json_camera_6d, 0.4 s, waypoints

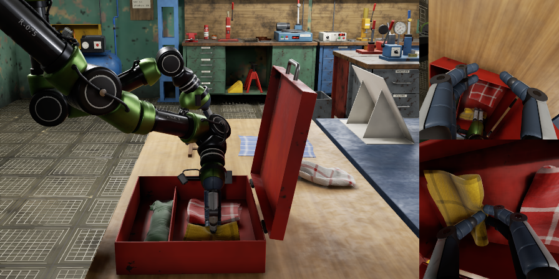R 8 207 1181, 1 100 1, -1 -1 100, 0, tips 0 -15 143, 12 -2 144, -12 -2 145. L -42 -6 1437, 0 96 26, 96 -7 27, 37, tips 0 28 146, 12 -27 147, -12 -26 147. Base. Camera 545, 0 -96 -27
{"right": {"position": [0.008, 0.207, 1.181], "rotation": [-1.000, 0.007, -0.014, -0.015, -0.008, 1.000], "gripper": 0.000, "thumb": [0.000, -0.015, 0.143], "index": [0.012, -0.002, 0.144], "middle": [-0.012, -0.002, 0.145]}, "left": {"position": [-0.042, -0.006, 1.437], "rotation": [-0.278, -0.254, 0.927, 0.961, -0.075, 0.267], "gripper": 0.037, "thumb": [0.000, 0.028, 0.146], "index": [0.012, -0.027, 0.147], "middle": [-0.012, -0.026, 0.147]}, "base": [0.000, 0.000, 0.000]}

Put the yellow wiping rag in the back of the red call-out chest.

{"right": {"position": [0.008, 0.207, 1.182], "rotation": [-1.000, 0.007, -0.015, -0.015, -0.010, 1.000], "gripper": 0.008, "thumb": [0.000, -0.018, 0.144], "index": [0.012, 0.015, 0.146], "middle": [-0.012, 0.015, 0.146]}, "left": {"position": [-0.041, -0.006, 1.438], "rotation": [-0.278, -0.254, 0.926, 0.961, -0.075, 0.267], "gripper": 0.038, "thumb": [0.000, 0.027, 0.146], "index": [0.012, -0.026, 0.147], "middle": [-0.012, -0.026, 0.147]}, "base": [0.000, 0.000, 0.000]}
